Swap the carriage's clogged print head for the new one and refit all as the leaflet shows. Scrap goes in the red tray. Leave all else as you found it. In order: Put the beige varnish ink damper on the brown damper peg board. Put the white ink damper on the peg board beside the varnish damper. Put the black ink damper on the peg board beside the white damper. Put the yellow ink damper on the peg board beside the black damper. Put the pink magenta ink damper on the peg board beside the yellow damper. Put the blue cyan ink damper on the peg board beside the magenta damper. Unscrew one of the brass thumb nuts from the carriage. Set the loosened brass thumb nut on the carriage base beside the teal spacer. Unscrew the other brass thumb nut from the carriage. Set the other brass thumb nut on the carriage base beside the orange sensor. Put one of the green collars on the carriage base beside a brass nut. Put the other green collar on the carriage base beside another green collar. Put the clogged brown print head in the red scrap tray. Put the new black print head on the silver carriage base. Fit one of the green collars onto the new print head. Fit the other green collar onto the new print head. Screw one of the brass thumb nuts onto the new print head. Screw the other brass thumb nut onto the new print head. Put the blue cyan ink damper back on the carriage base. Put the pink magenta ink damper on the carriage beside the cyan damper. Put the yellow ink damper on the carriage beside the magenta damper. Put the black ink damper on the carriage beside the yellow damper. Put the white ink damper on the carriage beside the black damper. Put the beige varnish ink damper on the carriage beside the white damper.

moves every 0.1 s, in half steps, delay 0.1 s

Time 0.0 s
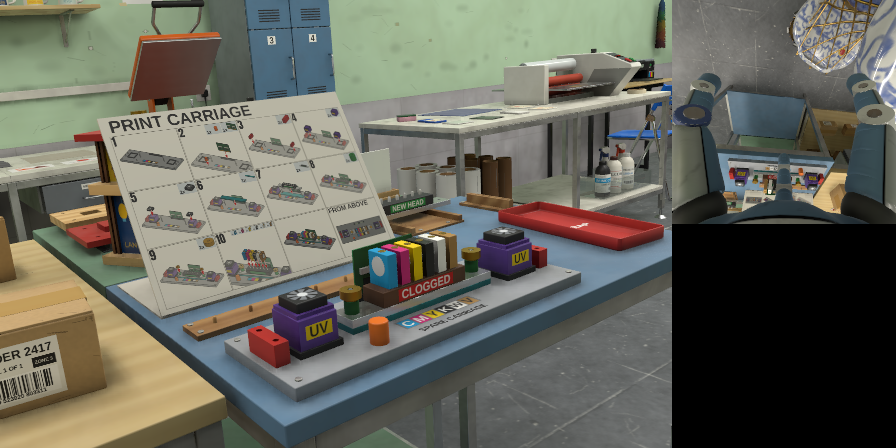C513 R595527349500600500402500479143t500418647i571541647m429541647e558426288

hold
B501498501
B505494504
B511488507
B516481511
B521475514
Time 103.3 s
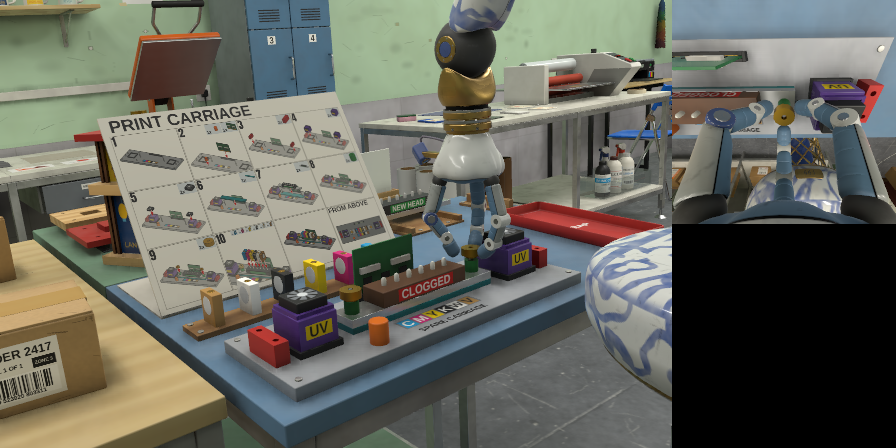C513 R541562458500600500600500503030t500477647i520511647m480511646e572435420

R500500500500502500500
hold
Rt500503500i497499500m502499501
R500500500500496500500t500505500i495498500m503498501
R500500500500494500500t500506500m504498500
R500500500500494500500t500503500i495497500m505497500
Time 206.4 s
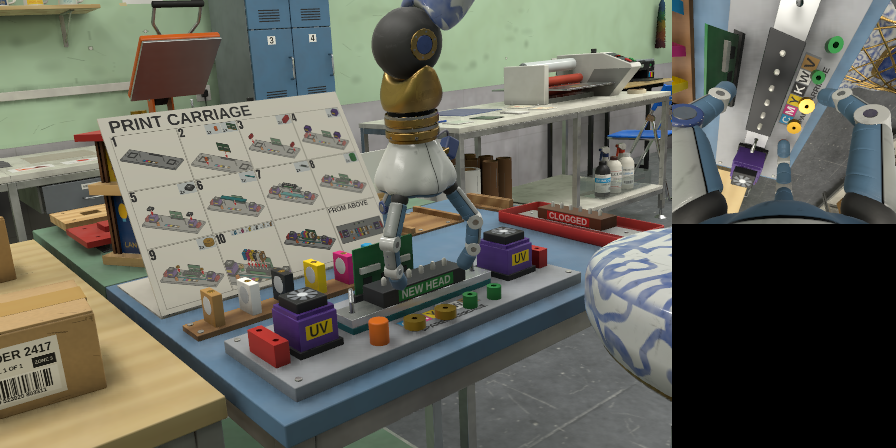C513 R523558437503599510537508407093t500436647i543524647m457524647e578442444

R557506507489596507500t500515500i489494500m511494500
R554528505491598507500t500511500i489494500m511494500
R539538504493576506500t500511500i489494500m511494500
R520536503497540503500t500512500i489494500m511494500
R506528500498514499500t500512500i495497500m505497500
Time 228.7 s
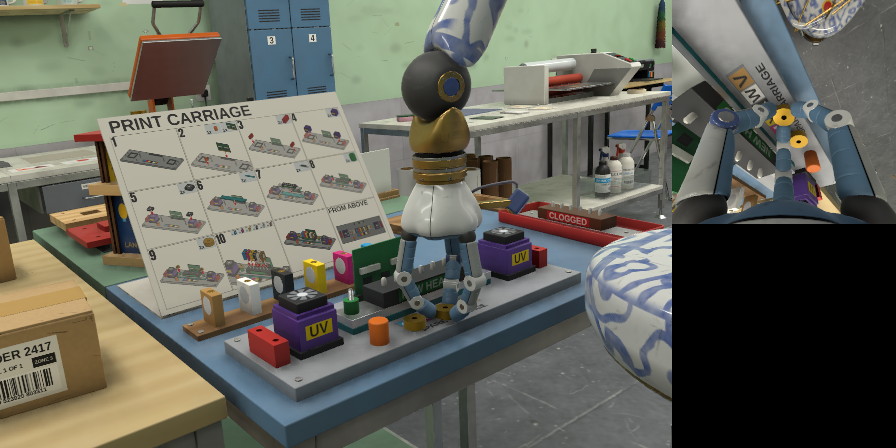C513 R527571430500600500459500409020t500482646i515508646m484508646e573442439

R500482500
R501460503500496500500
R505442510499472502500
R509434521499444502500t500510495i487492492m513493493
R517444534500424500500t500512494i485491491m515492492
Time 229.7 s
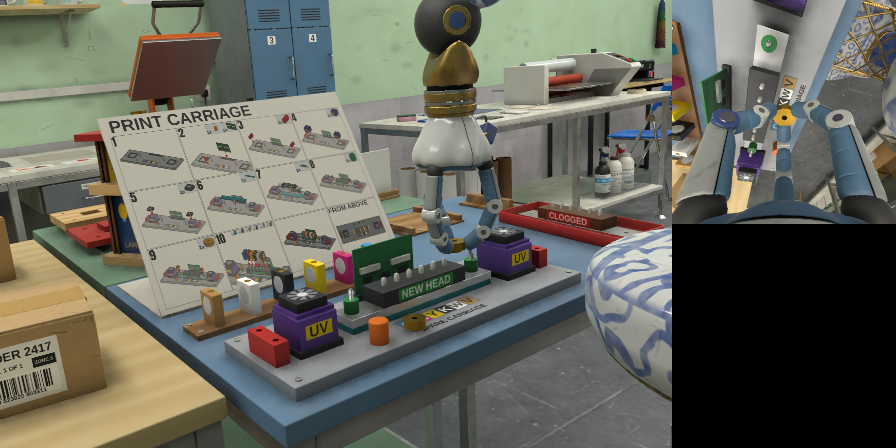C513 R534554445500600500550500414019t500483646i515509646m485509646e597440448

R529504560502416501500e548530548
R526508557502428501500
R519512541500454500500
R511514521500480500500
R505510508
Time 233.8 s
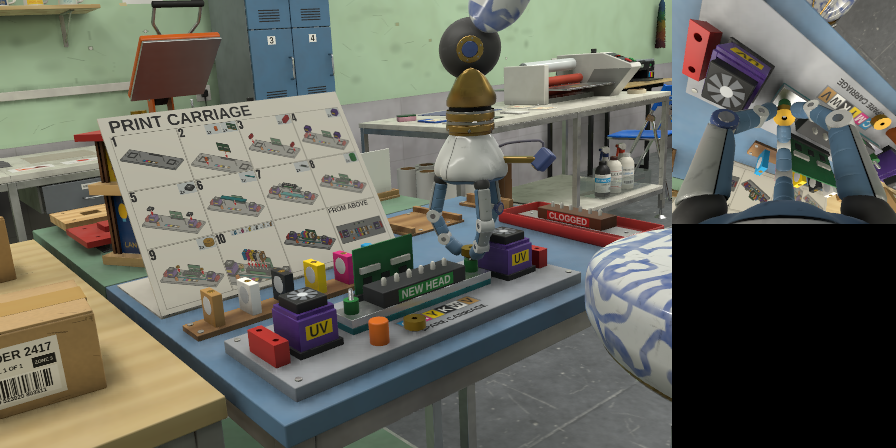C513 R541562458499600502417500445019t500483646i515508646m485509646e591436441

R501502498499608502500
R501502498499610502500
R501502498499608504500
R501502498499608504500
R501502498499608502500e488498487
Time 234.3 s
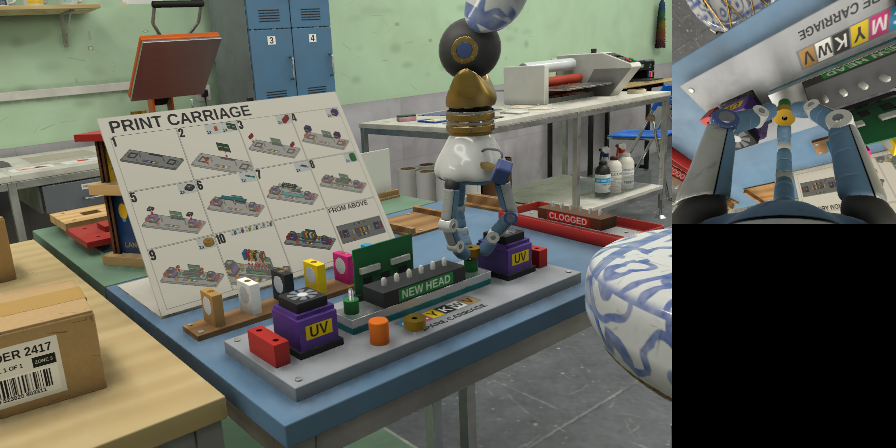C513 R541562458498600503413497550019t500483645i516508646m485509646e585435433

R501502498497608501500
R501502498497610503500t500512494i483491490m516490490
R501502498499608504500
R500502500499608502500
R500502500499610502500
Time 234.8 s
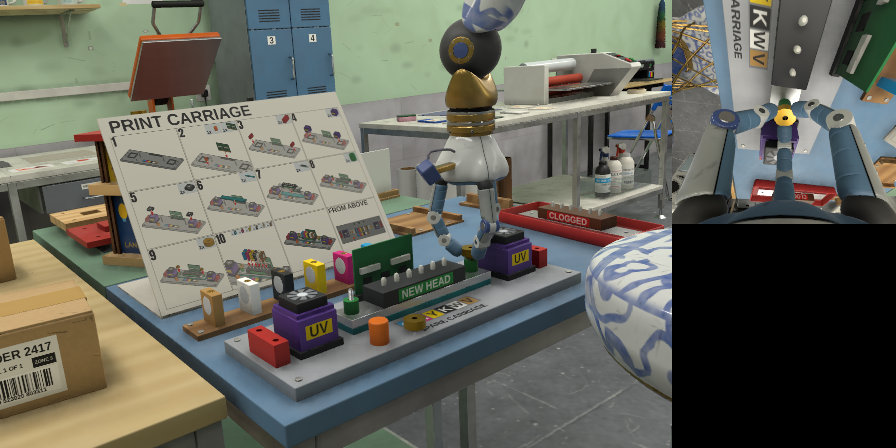C513 R541562458499600502495498600019t500483645i516508646m486509646e581434429

R500502500499610502500i482491490m514491492
R500502500499608502500
R500502500499608502500
R502502501499608502500
R502502501499606502500
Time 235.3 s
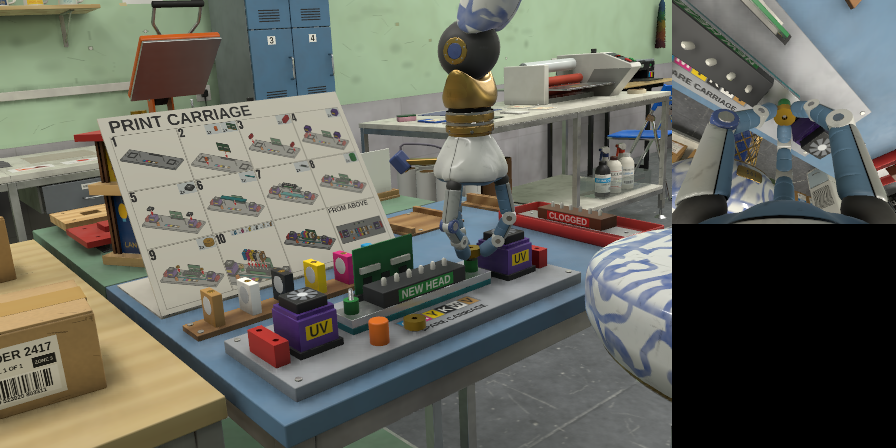C513 R541562458499600502576499565019t500483645i516508646m486509646e578434425

R502502501499598502500
R502502501499582502500
R502502501499550502500
hold
hold
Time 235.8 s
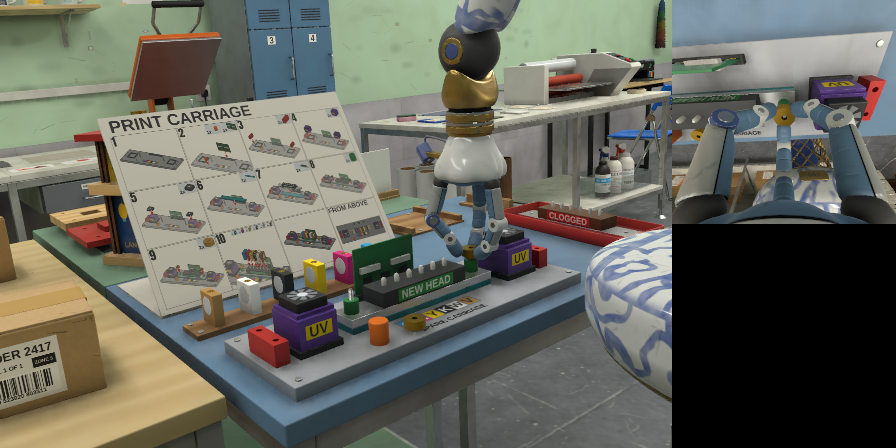C513 R541562458498600502600502501019t500482645i516508646m485508646e575434422

hold
R500500500500500500500
hold
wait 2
R502502501500496500500t500508497i489495495m509495496
R504502501501494498500t500501499i498499499m502499499
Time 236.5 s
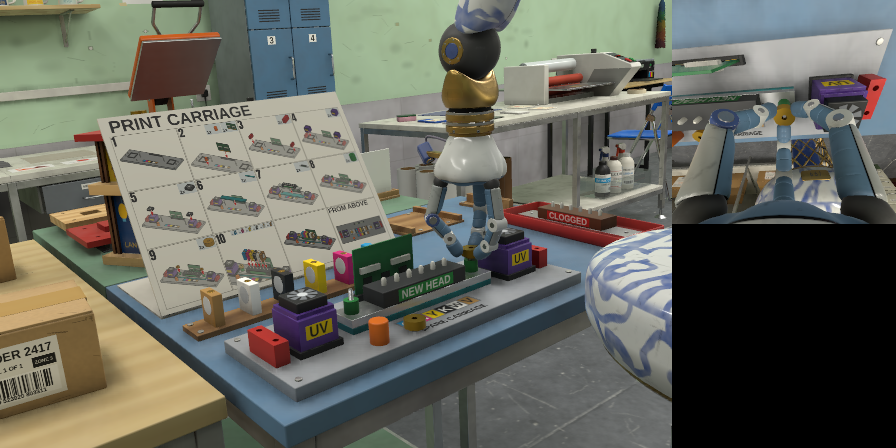C513 R541562458498600502600502502020t500482646i516508646m485508646e575434422

R502502501501494498500t500499500i501500500m499500500
R502500501500488500500t500499500i501501500m499501500
R502496501500462500500t500499500i502501500m499502500
R500494500501434498500
R500494500501412496500
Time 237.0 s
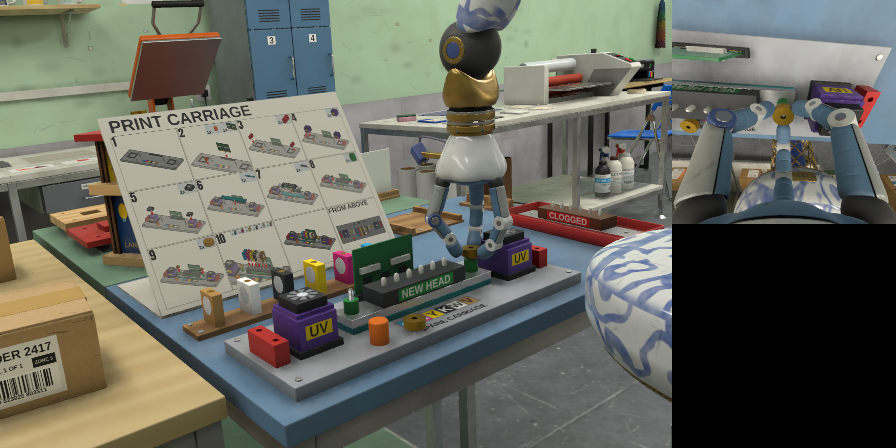C513 R541562458499600502596501529025t500479646i518509646m483510646e576434422

R500496500501398498500t500500499
R500498500501394498500
R500500500501394498500
R501500498501392498500i501501500m498501500
R500500500501392498500t500499501
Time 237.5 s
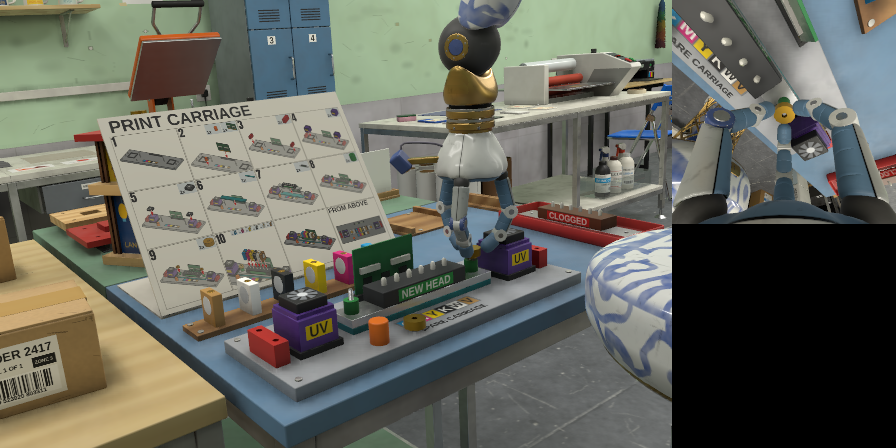C513 R541561458499600503529498596026t500479645i519510646m483510646e580434426

R500500500501394496500i500501500
R500500500501392496500t500499501
R500500500501392498500i500501500
R500500500501392498500t500499500m499500500
R500498500501392498500
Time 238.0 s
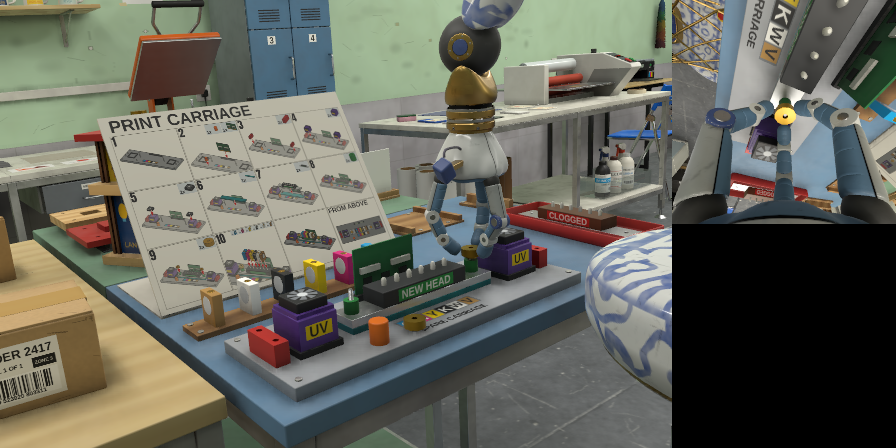C513 R541561458499600503444497583029t500478646i519511646m481511646e583434429

R500498500501392498500
R500500500501394496500
R500500500501394496500
R500500500501392498500
R500500500501392498500
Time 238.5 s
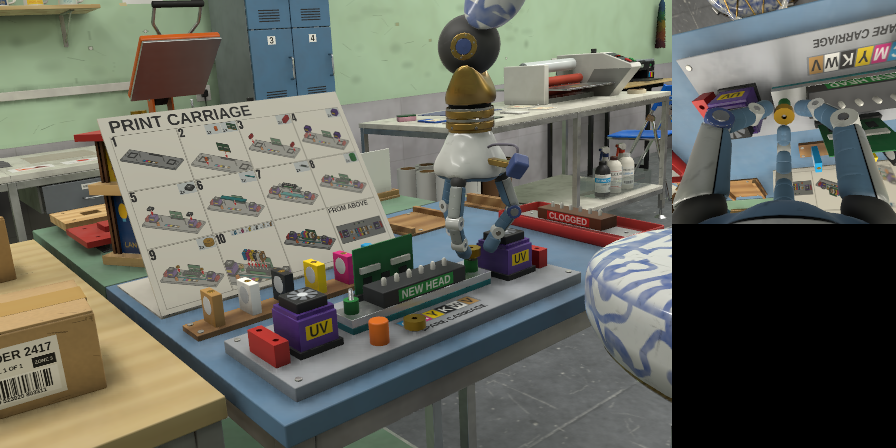C513 R541561458499600502401499488030t500477646i520511646m480511646e587435435

R500500500501392498500e521506525
R500498500503394499500
R502498501503394499500
R500500500501394496500
R497500501501394496500
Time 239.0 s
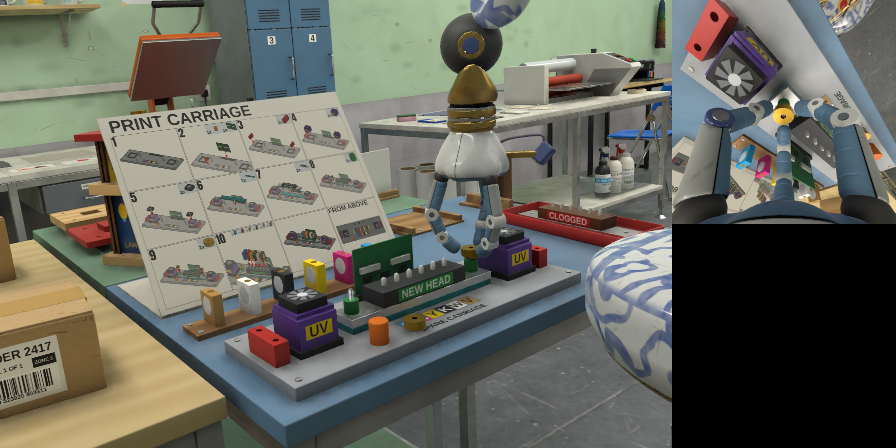C513 R541561457499600503447501415030t500477646i520511646m480511646e591436440

R500500500501392498500
R500498500503392499500
R502500501503396499500
R500504500501404498500e523520536
R500508500501420498500
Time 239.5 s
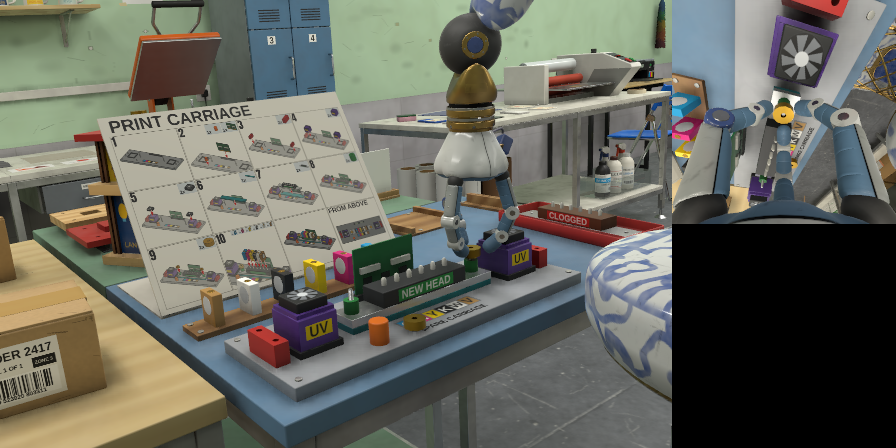C513 R541561458499600502548503413030t500477646i520511646m480511646e598440449

R500506500501452498500
R501502498500482500500
R500500500
hold
Rt500502500i498499500m501499500
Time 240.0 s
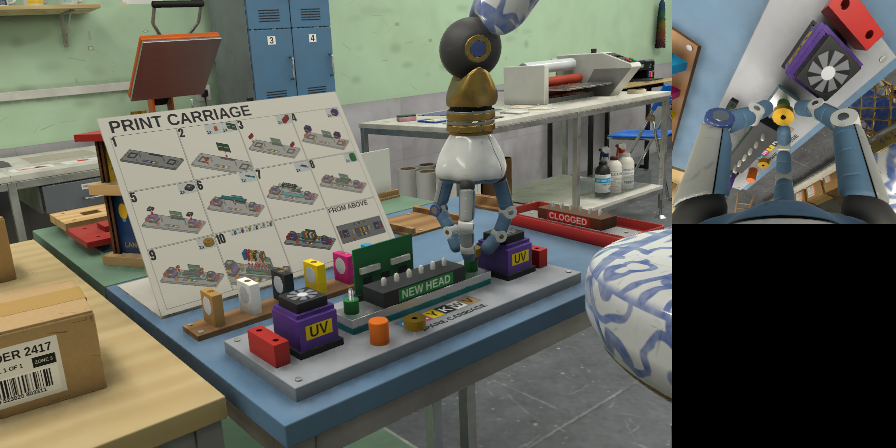C513 R541562458499600502566503425030t500477646i520511646m480511646e599442452

R500500500500502500500t500504500i496498500m503498500
R500500500500504500500
R500500500500506500500t500504500i496498500m503498500
R501500498500512500500t500499500i496498500m503498500
R501500498500536500500i500501500m501500500
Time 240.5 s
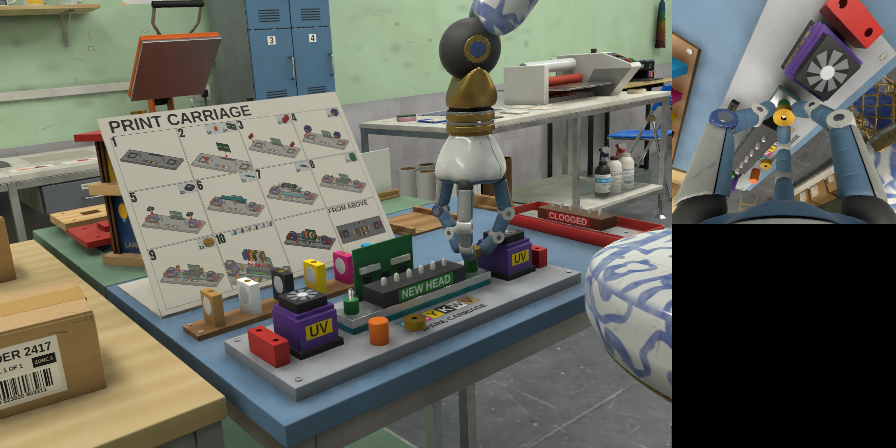C513 R541562458499600502562503422023t500480647i516509647m483509646e598442451

R500500500499566502500t500506498i494497497m505497498
R500500500499590502500t500512496i487493493m512493494
R500500500499600502500t500515493i481490489m517490490
R498498499497606501500t500513494
R500498500497608503500i482492490
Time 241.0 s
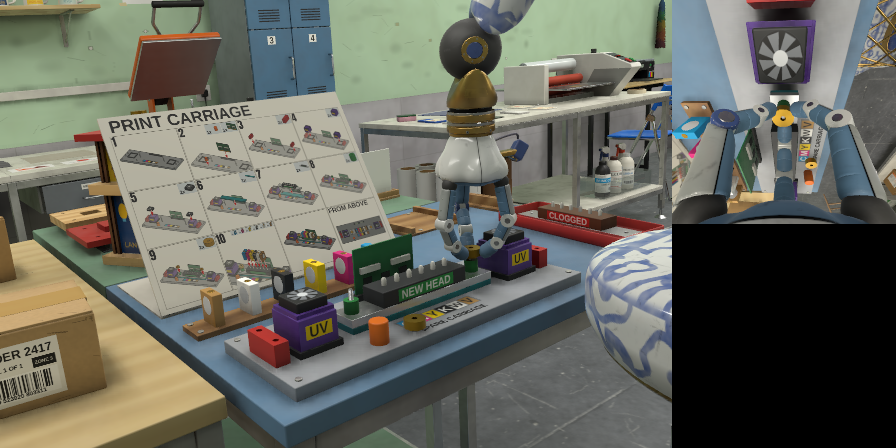C513 R541562458499600502487502401020t500482646i515507646m485510646e593438444

R500498500499608502500
R500498500499608502500
R500498500499608502500
R500500500499608502500
R500500500499606504500
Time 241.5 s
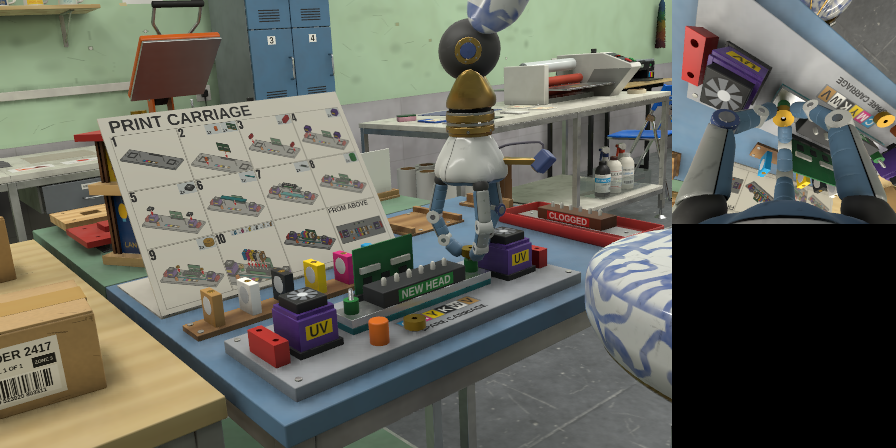C513 R541562458499600503410500457019t500482646i515508646m485510646e587436437

R502498501499606504500
R502500501497608501500
R500500500497608501500i482493490m516488490
R502498501499608502500
R503500499499608502500
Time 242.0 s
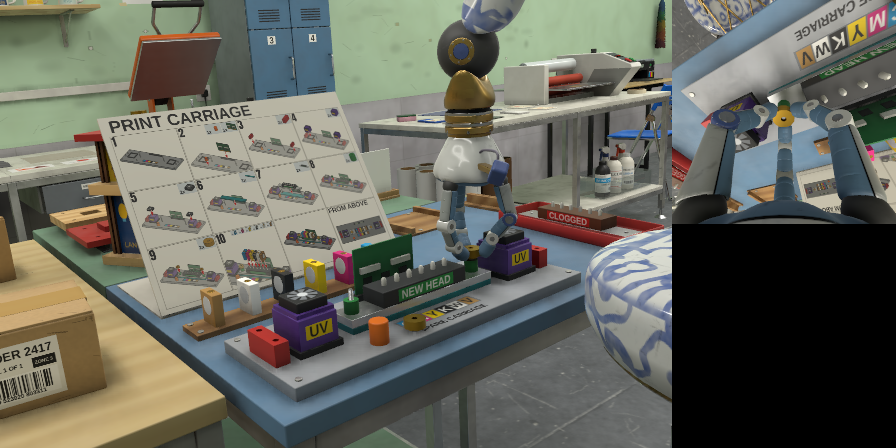C513 R541562458499600502415498553019t500483646i515508646m485510646e583435432

R503500499499606504500
R503500499499606504500m515489491
R503500499499608502500
R503500499499608502500e490498488
R503500499499608502500t500511495i481492490m516488490
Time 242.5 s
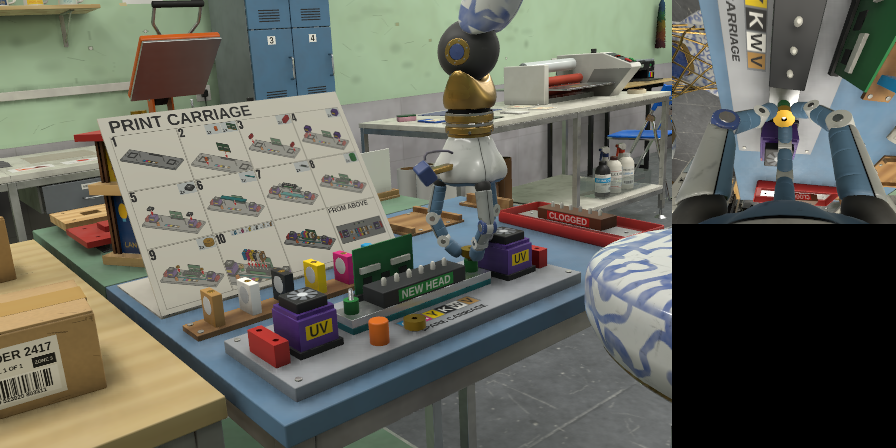C513 R541562458499600502488497599019t500483646i515509646m485510646e580434428

R503500499499606502500
R503500499499608502500
R503500499499608502500
R503500497499606502500
R503500497499604502500
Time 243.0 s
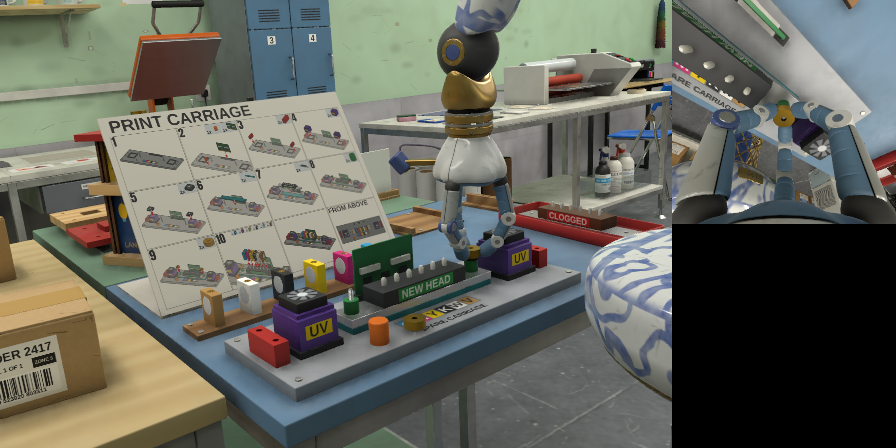C513 R541562458499600503583500556020t500483646i515509646m485510646e576434423

R503500497499596502500
R503500497499582502500
R503500497499550502500
hold
Rt500512494i481493490m515489491
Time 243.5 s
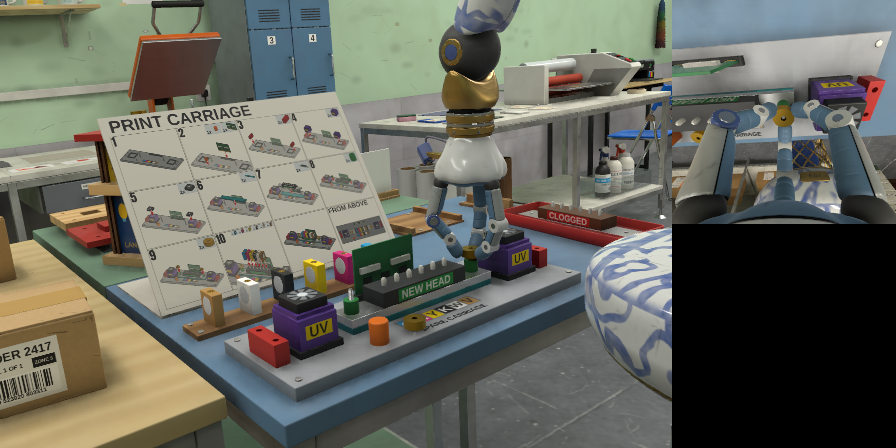C513 R541562458498600503600502500020t500482646i515509646m486510646e574434420

hold
Rt500509496i485495493m511492494
R501500498499496497500t500503499i495498498m504497498
R501500498499494497500t500499500i501500500m499500500
R501500496500492500500t500499500i501501500m499501500
R501498496500488500500t500498500i501501500m499501500
R501496498501464498500t500498500i501501500m498501500
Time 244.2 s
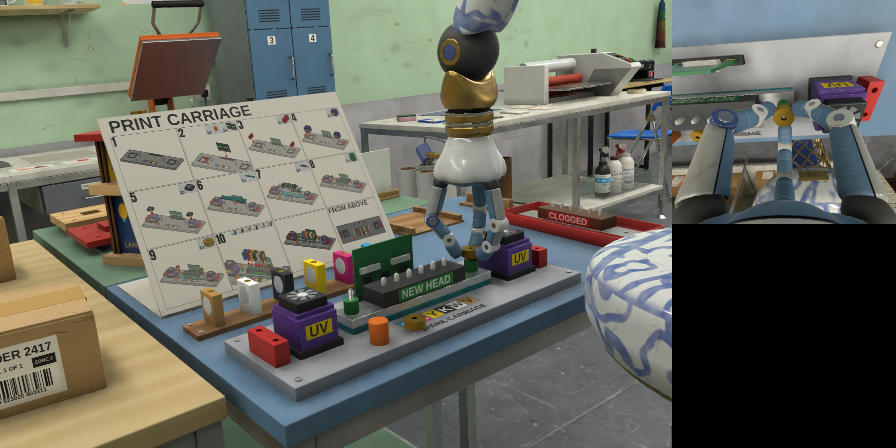C513 R541562458498600503600501504024t500480647i518510647m484511646e574434420

R500492500501434498500i501501499
R500492500501410498500
R500496500501398498500
R500500500501394498500t500499500i501501500m499500500
R502500501501394498500m498500500
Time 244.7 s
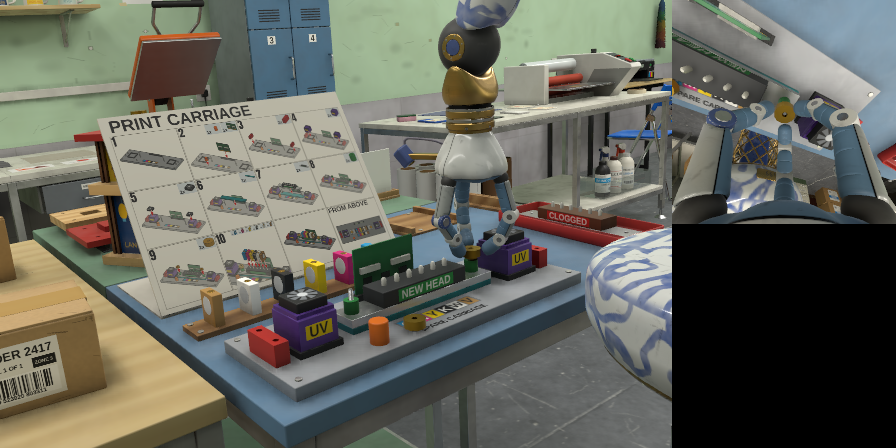C513 R541561457499600503578499562027t500478647i519511646m482512646e577434422

R500498500501392496500
R499498502501394496500
R499500502501394498500
R500500500501392498500
R500500500501392498500
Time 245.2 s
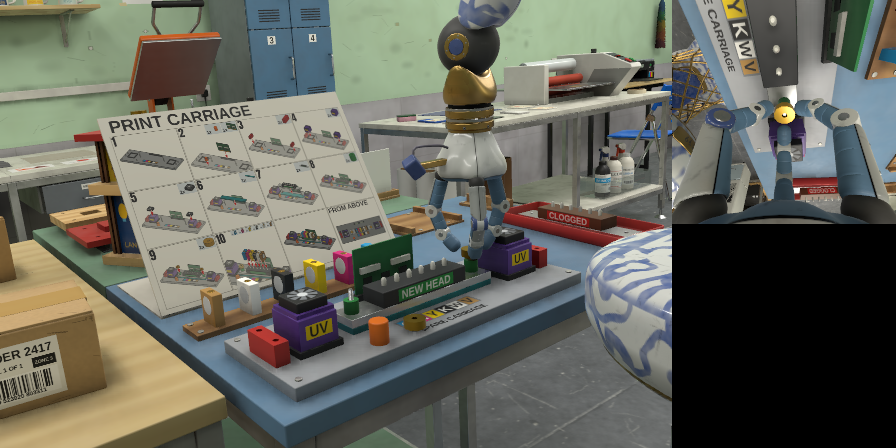C513 R541561458499600503481497598030t500478647i520511646m481512646e581434427

R500500500501394496500
R500500500501392496500
R500500500501392498500
R500498500501392498500e521504525
R500498500501394496500
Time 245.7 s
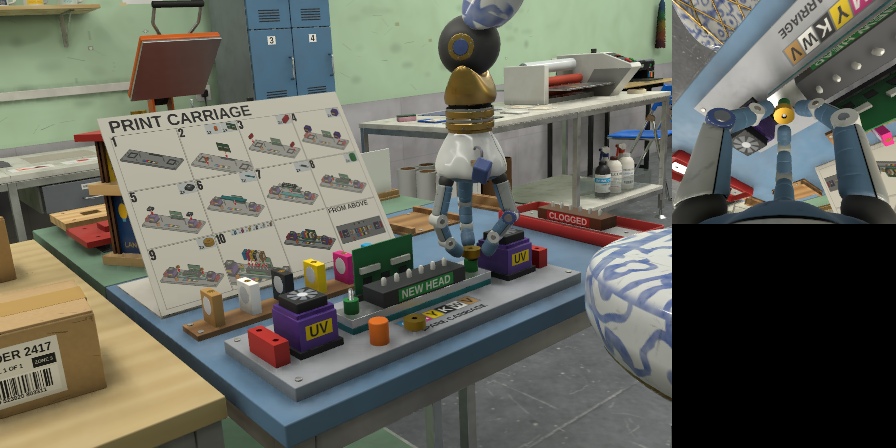C513 R541561458499600503407498537030t500478647i520511646m481512646e585434432

R499500502501392496500
R500500500501394498500
R500500500501394498500
R502498501501392498500
R500500500501392498500
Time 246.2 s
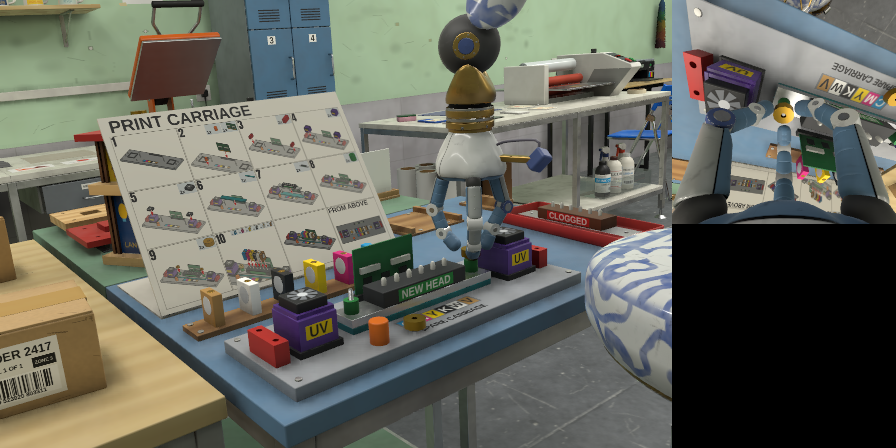C513 R541561458499600503418500443030t500478647i520511646m481512646e589435438

R500500500501392496500
R500500500503394497500
R500500500503394499500
R500498500501394498500
R500500500501394498500
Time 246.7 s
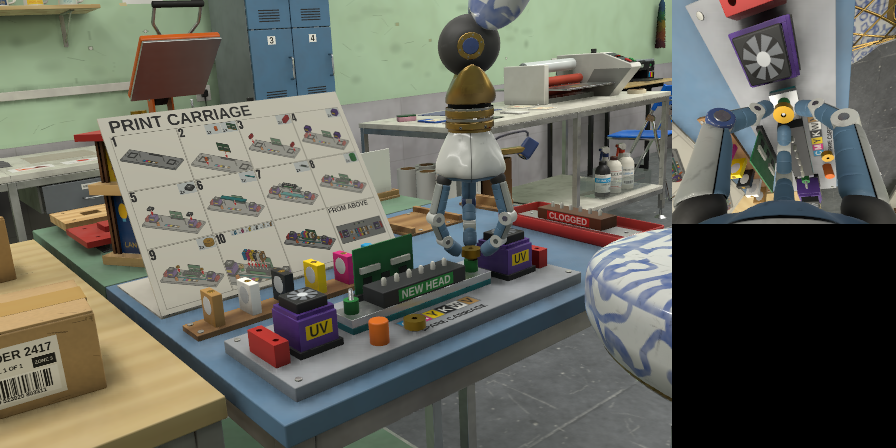C513 R541561458499600503504503400030t500478647i520511646m481512646e594438445

R500504500501402498500
R500508500501420498500
R501506503503452499500
R500504500
R501500498500498500500
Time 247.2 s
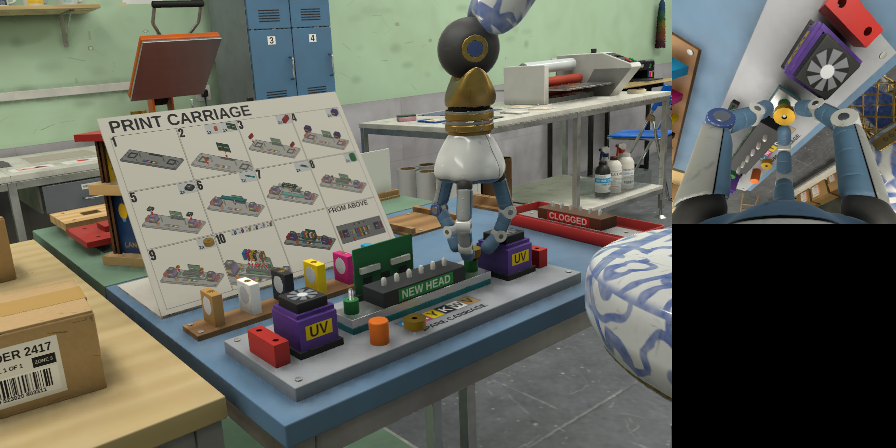C513 R541562458499600503566503425030t500478647i520511646m481512646e597441450

hold
hold
R500500500500502500500t500503500i498499500m501499500
R500500500500504500500t500505500i496498500m503498500
R500500500500506500500t500505500
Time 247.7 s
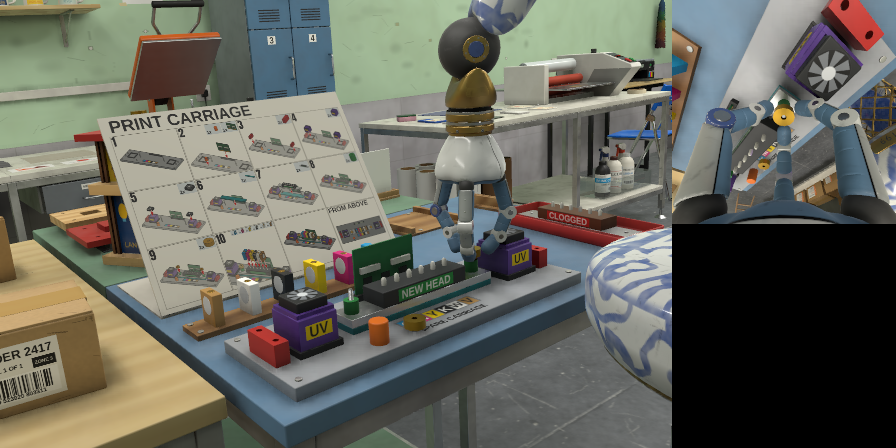C513 R541562458499600503566503425029t500478647i519511646m481511646e597441450

R500500500499512502500t500505500i496498500m503498500
R500500500499538502500t500499500i501500500m503498501
R500500500499566502500t500503498i496498498m503498499
R500500500497588501500t500509496i490494495m509494495
R500500500497602501500t500514494i485492492m514491491
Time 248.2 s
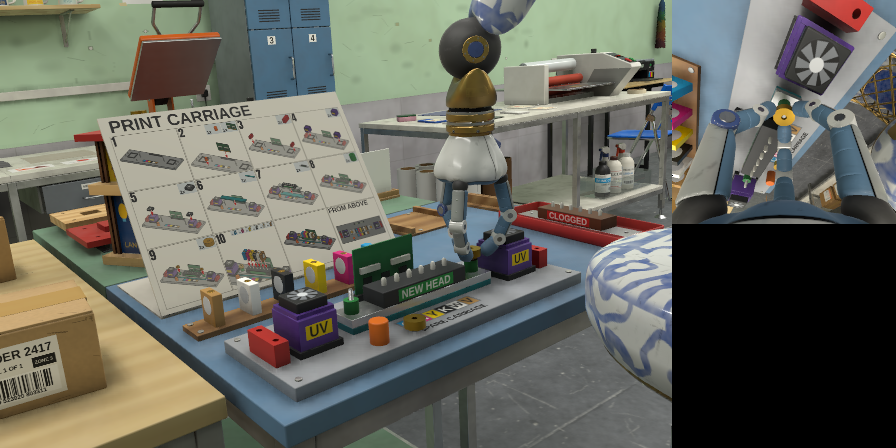C513 R541562458499600503542503410023t500481647i517510646m484510647e595440448

R500500500499606502500t500515493i483491491m515490491
R501500498499608502500
R503498499499608502500
R501498498497606503500
R501500498497608503500
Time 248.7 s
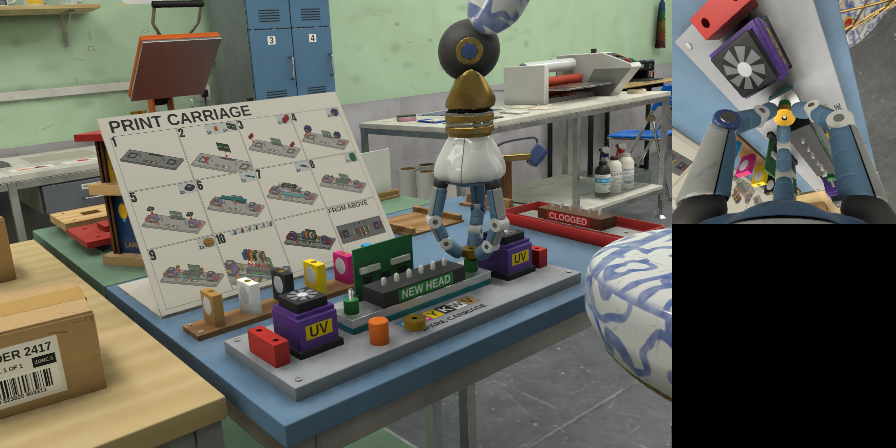C513 R541562458499600503441502419020t500483646i515509646m484509646e589436439

R500500500499608502500
R501498498499608502500
R501500498499606502500
R498500499499606504500
R498498499499606504500i485490491m516491491
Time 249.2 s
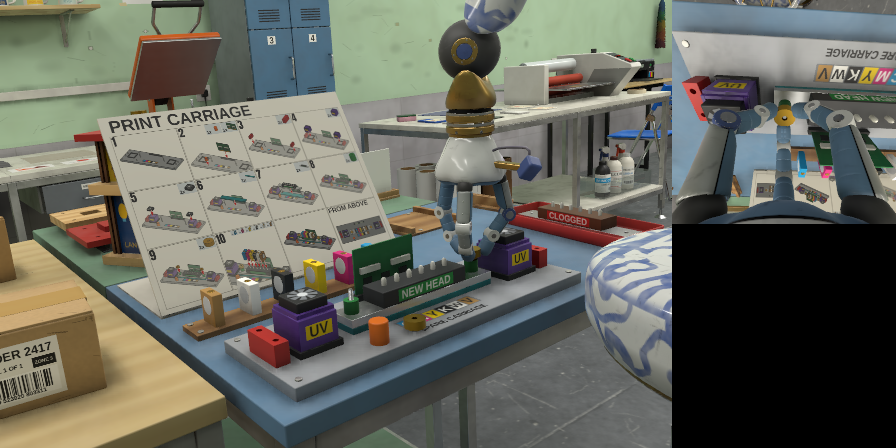C513 R541562458499600503400499506019t500483646i515509646m484509646e584435433

R500500500499608504500
R498500499499608502500
R498500499499608502500
R498500499499606504500
R500500500499608504500
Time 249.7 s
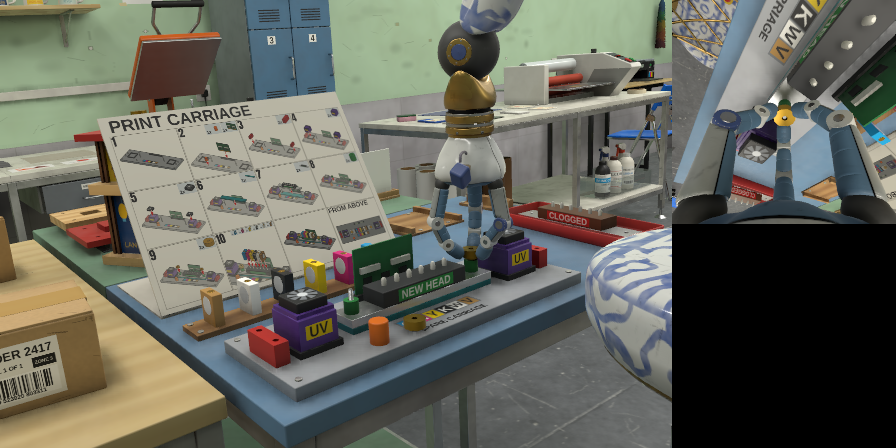C513 R541562458499600503451497587019t500483646i515509646m484509646e580434428

R499500502499608502500e492500488
R499500502499608502500
R499500502499606502500
R499500502501606503500
R499500502501608503500
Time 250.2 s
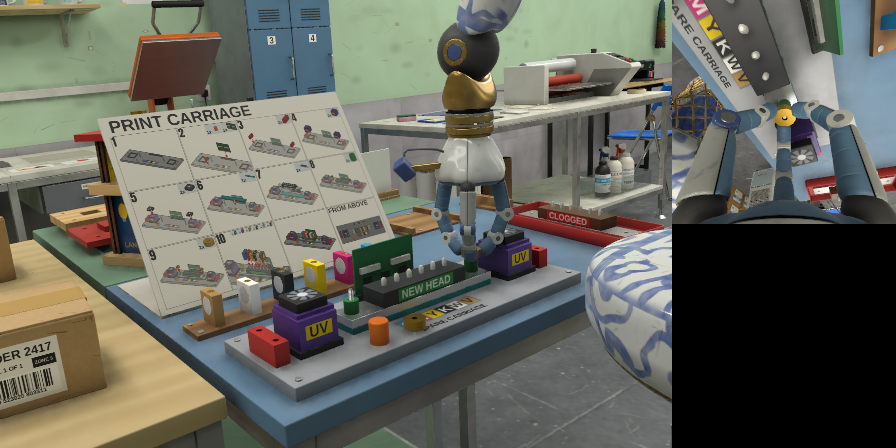C513 R541563458499600502537498593019t500483646i516509646m485509646e578434426

R499500502499608504500
R499500502499606504500
R501500503499596502500
R501500503500580500500
R501500503502548501500
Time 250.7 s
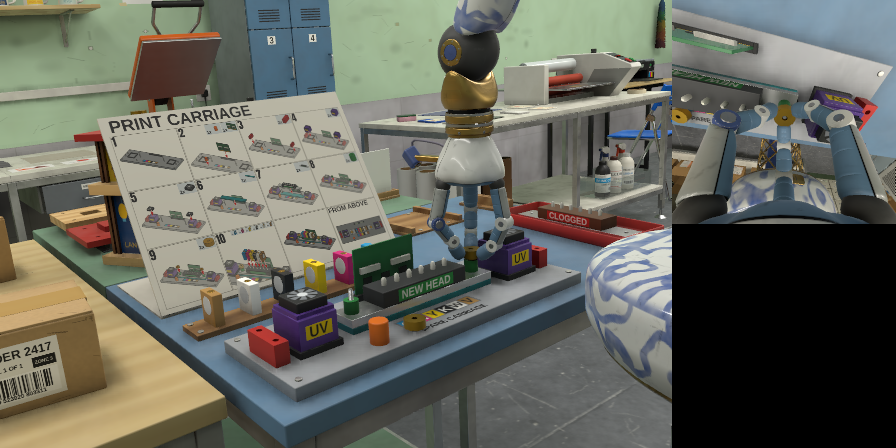C513 R540563458499600502599501516019t500483646i515509646m485509646e573435420

R502500501502518501500t500513494i485489491m516492490
hold
hold
R501498503500496500500t500510496i488492494m512494494
R501498503500494500500t500503498i496497498m504498498
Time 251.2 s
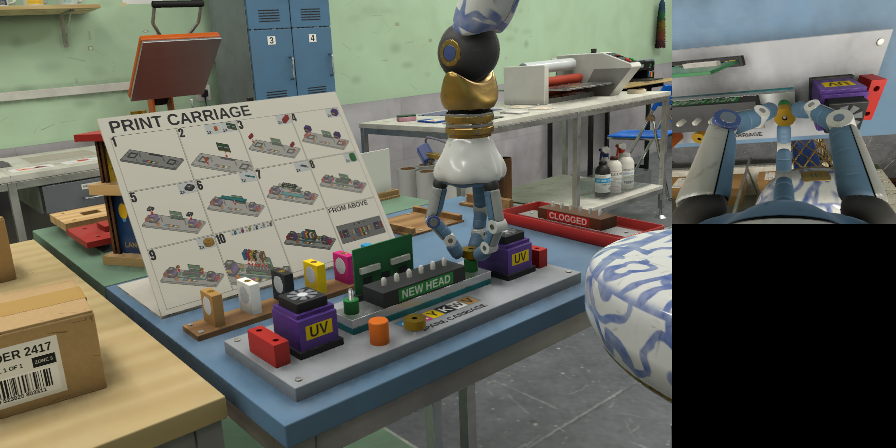C513 R541563458498600503600502501020t500483646i516509646m485509645e573435420

R501498503501494498500t500499500i501500500m500500501
R502498501501488498500t500499500i501500500m499500500
R500496500501462498500t500499500i502501500m499501500
R500492500501432498500t500498500i502501500m499501499
R500492500501410498500
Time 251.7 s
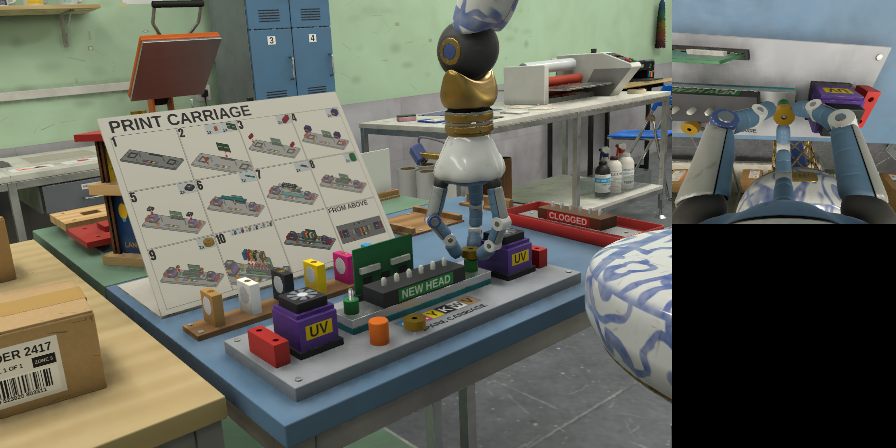C513 R541562458499600503598500521025t500480647i518510646m482510646e574435420

R500496500501398498500t500498500
R502498501499394497500t500498500
R502498501500392496500i501501500m499501501
R500500500501392498500
R500500500501394498500m499501501
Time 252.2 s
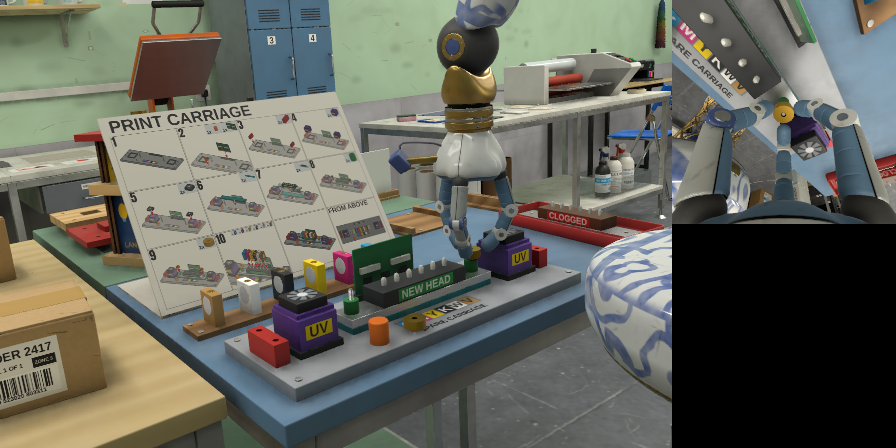C513 R541561458499600503539498592029t500478647i519511646m481511646e578434424

R500500500501394498500
R500500500501392498500
R500500500501392498500
R500500500501394496500
R500500500501394496500
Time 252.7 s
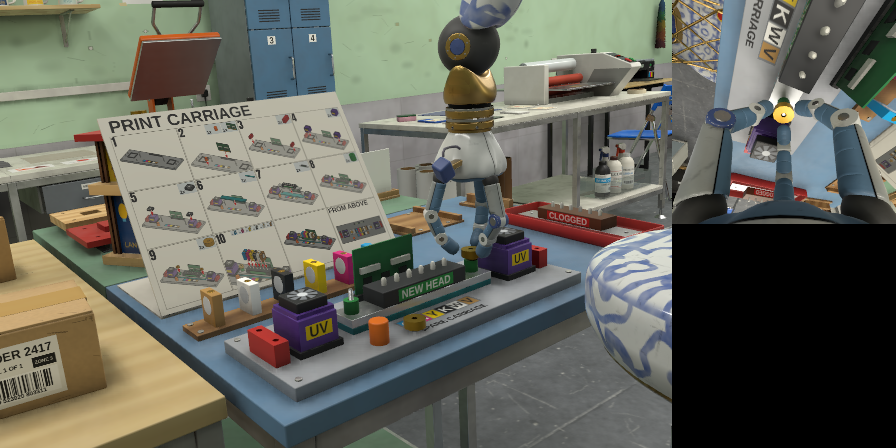C513 R541561458499600503436497577030t500477647i520511646m481511647e582434429

R500500500501392498500
R500498500501394498500
R501498498501392498500
R500500500501394498500
R500500500501394496500
